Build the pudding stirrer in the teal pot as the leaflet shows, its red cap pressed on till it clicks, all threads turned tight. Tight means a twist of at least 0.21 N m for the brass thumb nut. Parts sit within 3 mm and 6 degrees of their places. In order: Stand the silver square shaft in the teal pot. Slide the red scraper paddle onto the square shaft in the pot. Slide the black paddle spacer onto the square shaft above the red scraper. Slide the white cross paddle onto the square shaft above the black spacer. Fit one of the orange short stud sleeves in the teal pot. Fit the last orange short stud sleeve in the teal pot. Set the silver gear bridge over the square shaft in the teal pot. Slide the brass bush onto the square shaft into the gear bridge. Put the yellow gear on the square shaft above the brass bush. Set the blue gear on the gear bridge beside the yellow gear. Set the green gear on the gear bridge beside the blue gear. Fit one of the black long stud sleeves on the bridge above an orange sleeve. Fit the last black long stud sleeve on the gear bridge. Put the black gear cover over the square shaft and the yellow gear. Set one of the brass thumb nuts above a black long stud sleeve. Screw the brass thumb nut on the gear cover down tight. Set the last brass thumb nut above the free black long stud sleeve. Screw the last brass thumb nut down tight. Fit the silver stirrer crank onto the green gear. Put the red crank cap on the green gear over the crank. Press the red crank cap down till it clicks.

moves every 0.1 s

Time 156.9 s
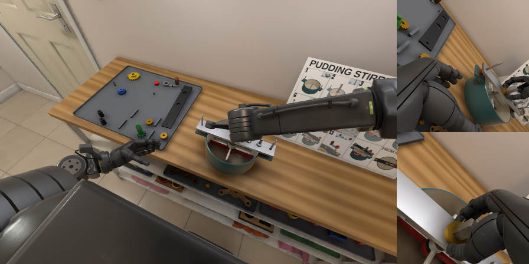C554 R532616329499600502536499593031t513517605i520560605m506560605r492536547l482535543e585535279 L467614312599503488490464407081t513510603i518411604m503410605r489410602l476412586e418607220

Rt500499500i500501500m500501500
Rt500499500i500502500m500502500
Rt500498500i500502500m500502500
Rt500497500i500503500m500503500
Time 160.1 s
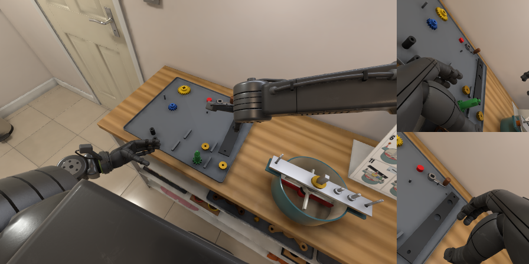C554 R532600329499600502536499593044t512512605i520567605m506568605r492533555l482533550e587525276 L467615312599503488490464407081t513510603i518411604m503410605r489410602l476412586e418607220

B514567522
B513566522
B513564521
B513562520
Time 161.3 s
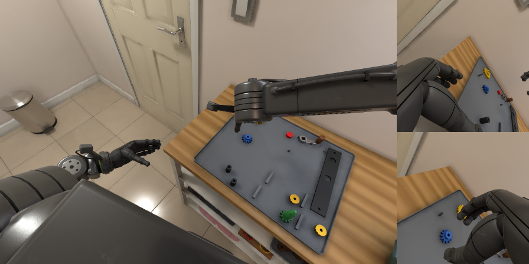C554 R532600329499600502536499593044t512512605i520567605m506568605r492533555l482533550e588525275 L467615311599503488490464407081t513510603i518411604m503410605r489410602l476412586e419607219

hold
hold
hold
hold
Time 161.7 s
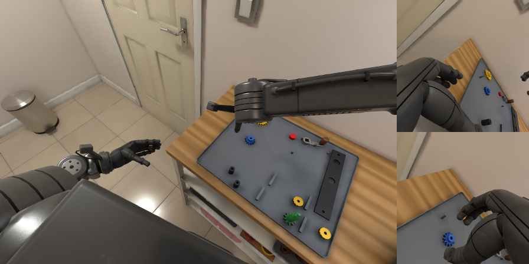C554 R532600329499600502536499593044t512512605i520567605m506568605r492533555l482533550e587525276 L467614311599503488490464407081t513510603i518411604m503410605r489410602l476412586e418607220

hold
hold
hold
hold
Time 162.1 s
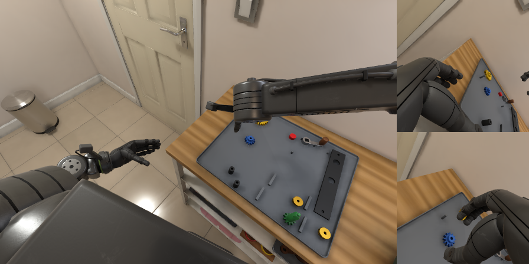C554 R532600329499600502536499593044t512512605i520567605m506568605r492533555l482533550e587525276 L467615312599503488490464407081t513510603i518411604m503410605r489410602l476412586e418607220

hold
R509499507500503500500t500498500i500501500m499501500
R518499517500506500500
R529500530500509500500t500499500m500501500
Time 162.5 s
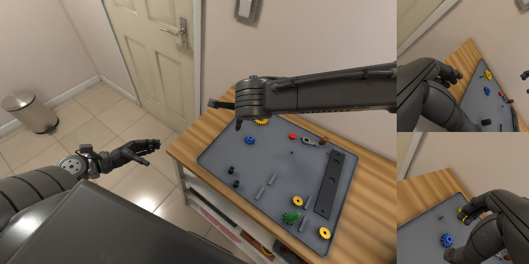C554 R534600332499600502539499592045t512510605i520568605m505568605r492533555l482533550e587526276 L467615312599503488490464407081t513510603i518411604m503410605r489410602l476412586e418607220

R537502537500510500500e504509501
R541508541500510500500e502513503
R542517541500509500500e499518506
R540527539500509499500
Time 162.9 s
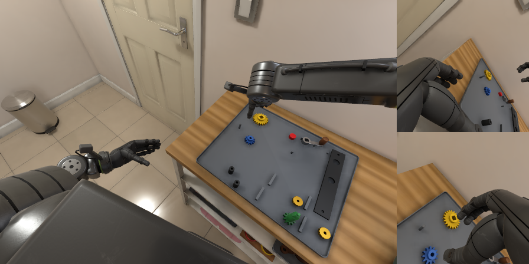C554 R546602345499600500549500587046t512510605i520568605m506569605r492533555l482533550e588530277 L467614312599503488490464407081t513510603i518411604m503410605r489410602l476412586e418607220

R537534537500508499500
R536537536501507499500e495542510
R536539536501507500500e492547510
R536540535501507500500e486546510 Le500500501
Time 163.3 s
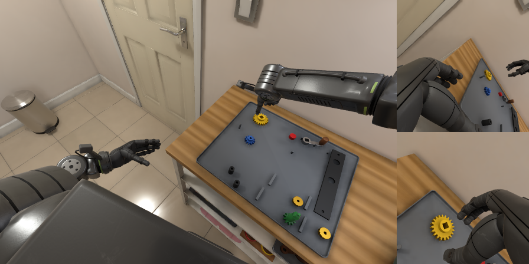C554 R559614359499600500557500582046t512510605i520568605m506569605r492533555l482533550e586543280 L467614311599503488490464407081t513510603i518411604m503410605r489410602l476412586e418607219

R533541532501507500500
R524541523
R514538513501503499500
R506526505
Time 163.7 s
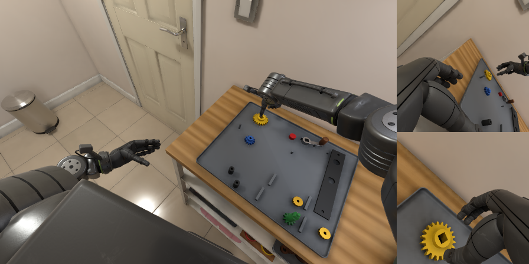C554 R568629368499600499562501579046t512510605i520568605m506569605r492533555l482533550e579557283 L467615311599503488490464407081t513510603i518411604m503410605r489410602l476412586e418607219

R502513501
hold
hold
hold
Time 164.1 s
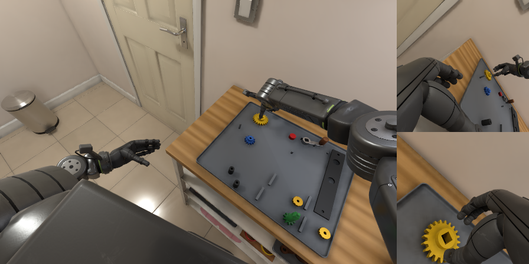C554 R569632369500600500562500578046t512510605i520568605m506569605r492533555l482533550e577560283 L467615311599503488490464407081t513510603i518411604m503410605r489410602l476412586e418607219

R499504499
R499509499
R499513499500499501500
R500514499
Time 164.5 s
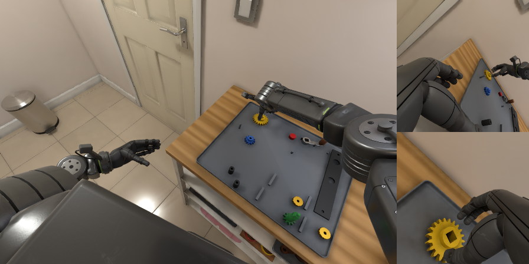C554 R568635369500600500562500579046t512510605i520568605m506569605r492533555l482533550e576562283 L467615311599503488490464407081t513510603i518411604m503410605r489410602l476412586e418607219

R500514499
R501511499501500500500
R501508499
R500505498
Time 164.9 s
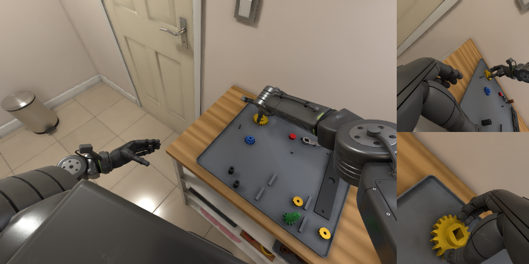C554 R568640369499600501562500579046t512510605i520568605m506569605r492533555l482533550e575565283 L467615311599503488490464407081t513510603i518411604m503410605r489410602l476412586e418607219

R500502498
hold
hold
Rt500505500i500495500m500495500
hold
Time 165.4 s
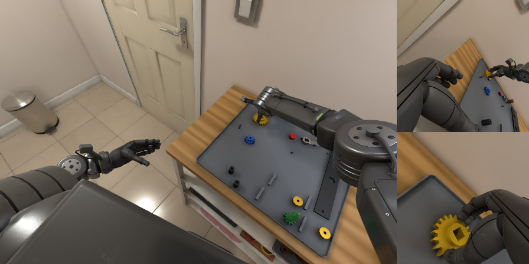C554 R568640369499600501562500579045t512510605i520567606m506568605r492533555l482533550e575566283 L467615312599503488490464407081t513510603i518411604m503410605r489410602l476412586e418607220

Ri500495500
Rt500505500i499500500m500495500
Ri500501500m500495500
Rt501505500m500495500
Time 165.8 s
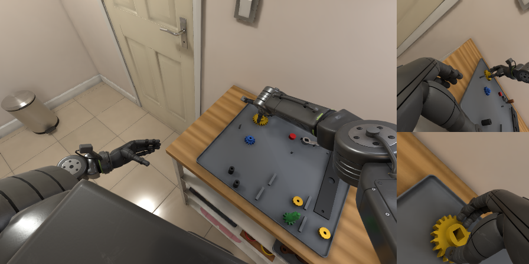C554 R568640369499600501562500579037t512514605i520566606m506561605r492533555l482533550e575566283 L467615312599503488490464407081t513510603i518411604m503410605r489410602l476412586e418607220

Rt501505500m500495500
Rt501506500m500495500
Rm499500500
Rt500506500m500501500
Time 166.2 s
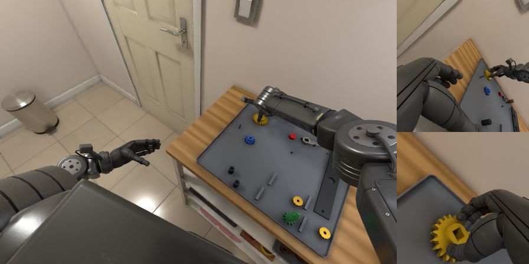C554 R568639369499600501562500579032t512518605i520566606m505558605r492533555l482533550e575566283 L467615312599503488490464407081t513510603i518411604m503410605r489410602l476412586e418607220

Rt500506500
Rt500507500
Rt501507499
Rt501508499
Rt501506498i499497499m500497499
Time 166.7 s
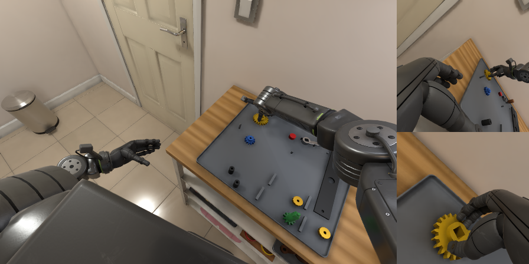C554 R568639369499600501562500579029t512521605i520566606m506560606r492533555l482533550e575566283 L467615312599503488490464407081t513510603i518411604m503410605r489410602l476412586e418607220

Rt501513497i499494499m500493498r500501498l500500499
Rt502519494i499491499m499490497r500500497l501500498
Rt502521493i499492499m499489496
Rm499488496r500500498l501500498
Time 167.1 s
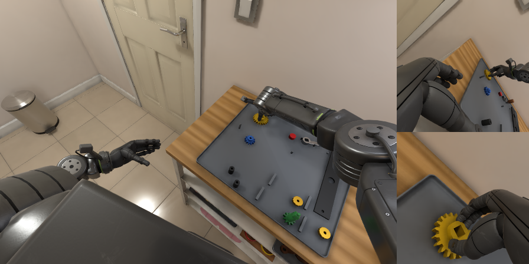C554 R568640369499600501562500579023t513524604i519561605m505560605r492534553l483533548e575566283 L467615312599503488490464407081t513510603i518411604m503410605r489410602l476412586e418607220

Rt501519494r500500498l500500498
R501495499i500494499r500500498l500500498
R501484499r500500498l500500498
R498468496500499500500
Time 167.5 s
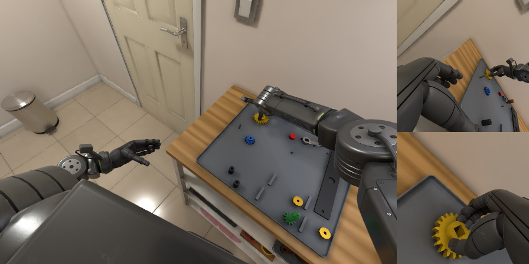C554 R568638369499600501562500579023t513525604i520561605m505560605r492534551l482533546e575564283 L467615312599503488490464407081t513510603i518411604m503410605r489410602l476412586e418607219

R493453490500497500500t500518494r500500498l500501498
R485446482500494500500
R477446474500490500500
R471449468500486500500r499501499l500501499
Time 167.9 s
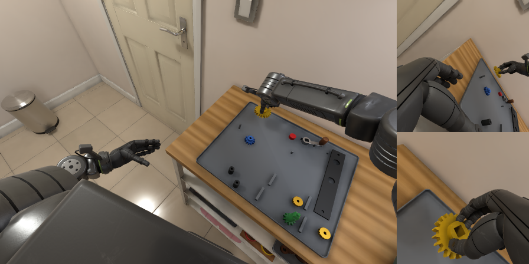C554 R562620363500600501555499583023t513525604i520561605m505560605r492534549l482534544e587549280 L467614311599503488490464407081t513510603i518411604m503410605r489410602l476412586e418607219

R468452464499483500500
R466453462499481500500
R465455461499479500500
R465460461499478500500t500518494r500501499l500500499e516471485
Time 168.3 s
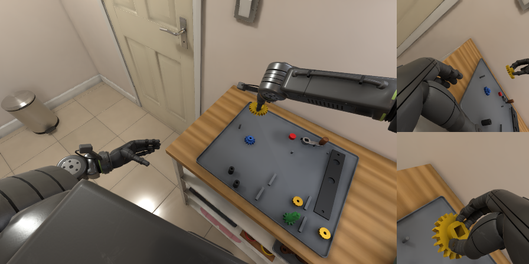C554 R552606352500600501538499593023t513525604i520561605m505560605r491534548l482535544e593541276 L467614311599503488490464407081t513510603i518411604m503410605r489410602l476412586e418607219

R465469461499477500500e512475487
R464479461499476500500e510482489
R464489461499476501500e507488492
R466495462499477501500
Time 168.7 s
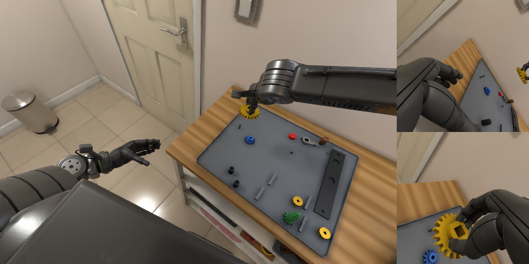C554 R540597339500600501511499599023t513525604i520561605m505560605r491535547l482535543e597534272 L467614312599503488490464407081t513510603i518411604m503410605r489410602l476412586e418607220

R469499465499478500500
R475500472499482500500
R485500483
hold
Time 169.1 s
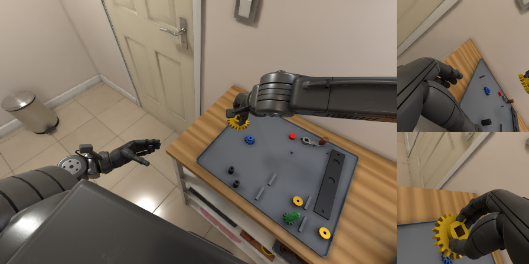C554 R531597330500600500490500599023t513525604i520561605m505560605r491535547l482535543e598533271 L467615312599503488490464407081t513510603i518411604m503410605r489410602l476412586e418607220

hold
Rt499517494m501488496r500501500
hold
R500499498 B500498499
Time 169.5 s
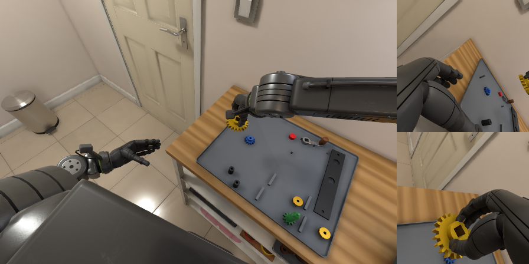C554 R531597329500600500489500599023t512524604i520560605m506560605r492536547l482535543e598533271 L467615312599503488490464407081t513510603i518411604m503410605r489410602l476412586e418607220

B498492498
B496484495
B494475492
B492467489
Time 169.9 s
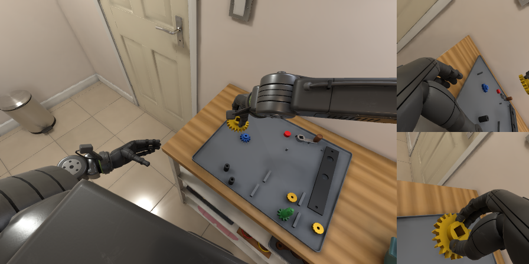C554 R531597329500600500489500599023t511524604i520560605m506560605r492536547l482535543e602533268 L467615311599503488490464407081t513510603i518411604m503410605r489410602l476412586e421607218

B490460487
B489453484
Rt502518495m499488496 B487447482
B485441481
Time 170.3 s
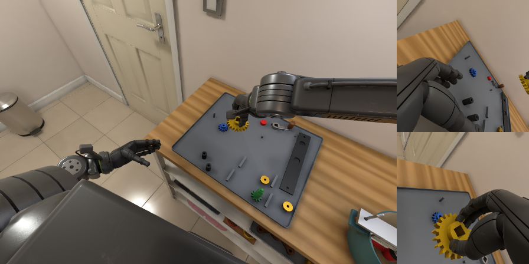C554 R531597329500600499489500599023t512524605i520560605m506560605r492536547l482535543e602533267 L467615311599503488490464407081t513510603i518411604m503410605r489410602l476412586e421607217

B484437480
B484433478
B483431477
B482430477
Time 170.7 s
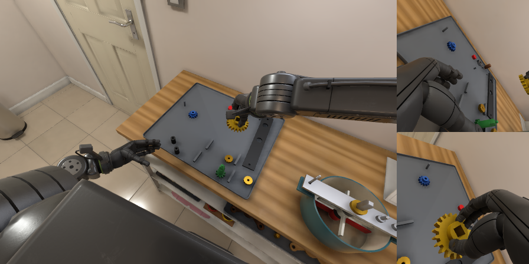C554 R531597329500600500489500599023t512524605i520560605m506560605r492536547l482535543e598533270 L467615311599503488490464407081t513510603i518411604m503410605r489410602l476412586e418607219

B482430477
B482431477
B483432477
B484435478
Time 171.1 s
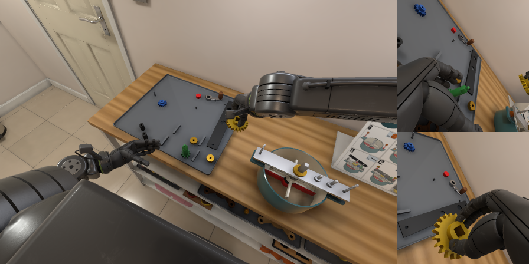C554 R531597329500600500489500599023t512524605i520560605m506560605r492536547l482535543e598533271 L467615312599503488490464407081t513510603i518411604m503410605r489410602l476412586e418607220

B485439480
B486445482
B488450484
B489457486
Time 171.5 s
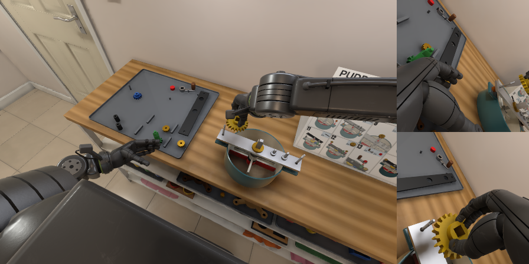C554 R531597329500600500489500599023t512524605i520560605m506560605r492536547l482535543e597533271 L466614312599503488490464407081t513510603i518411604m503410605r489410602l476412586e417607220

B491464488
B493471490
Rt502518494i499494498 B496479493
B497488496
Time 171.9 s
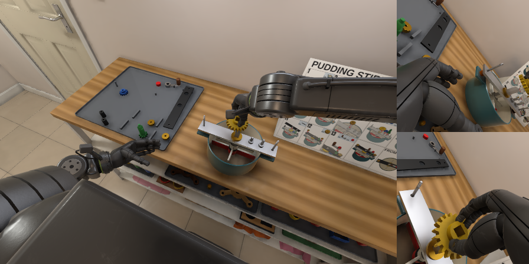C554 R531597329499600500489500599023t512524605i520560605m506560605r492536547l482535543e597533271 L466614312599503488490464407081t513510603i518411604m503410605r489410602l476412586e417607220

hold
hold
hold
hold
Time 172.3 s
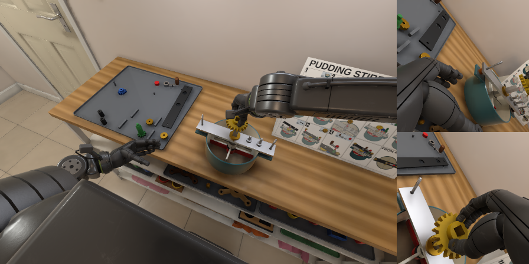C554 R531597329500600500489500599023t513524605i520560604m506560605r492536547l482535543e599533271 L467615312599503488490464407081t513510603i518411604m503410605r489410602l476412586e418607220

hold
hold
hold
hold
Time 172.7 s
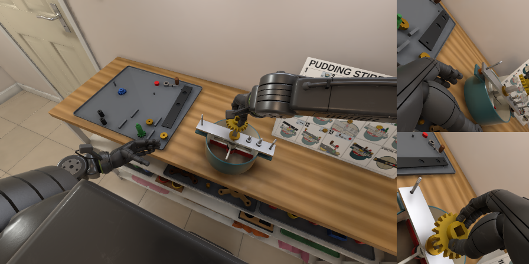C554 R531597329500600500489500599023t513524605i520560604m506560605r492536547l482535543e598533271 L467615312599503488490464407081t513510603i518411604m503410605r489410602l476412586e418607220

R502508499500499499500
R503515498500498498500
R504514498
hold
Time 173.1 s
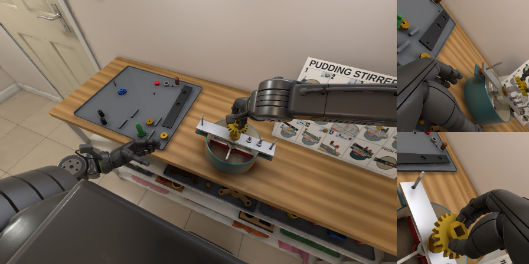C554 R532601329501600499487501599023t513524605i520560604m506560605r492536547l482535543e598535271 L467615312599503488490464407081t513510603i518411604m503410605r489410602l476412586e418607220

R501502498
hold
hold
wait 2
R501500499
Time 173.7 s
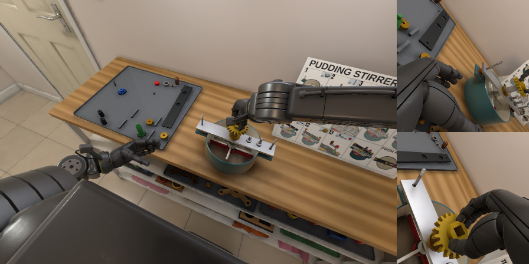C554 R532602329502600500487501599023t513524605i520560604m506560605r492536547l482535543e598535271 L467615312599503488490464407081t513510603i518411604m503410605r489410602l476412586e418607220

R501501499500500501500
R501502499
R501503499
R501504499
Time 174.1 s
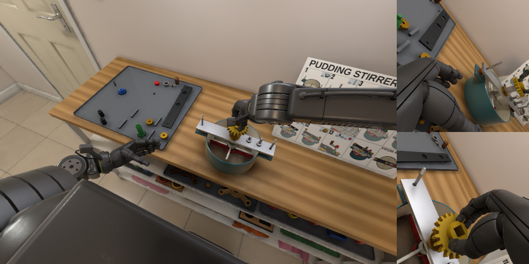C554 R532603329501600499487501599023t513524605i520560604m506560605r492536547l482535543e599536271 L467615312599503488490464407081t513510603i518411604m503410605r489410602l476412586e418607220

R500504499t500517494
R500504499
R500503499
hold
